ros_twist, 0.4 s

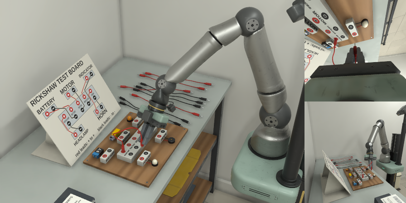R 449 305 121, 15 55 -82, -96 27 0, 10. Camera -100 1265 1048, 39 -73 -56, -89 -46 -2

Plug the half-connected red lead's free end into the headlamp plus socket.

twist: {linear: {x: 0.001, y: 0.006, z: -0.083}, angular: {x: 0.21, y: -0.05, z: 0.02}}
gripper: {position: 0.000}
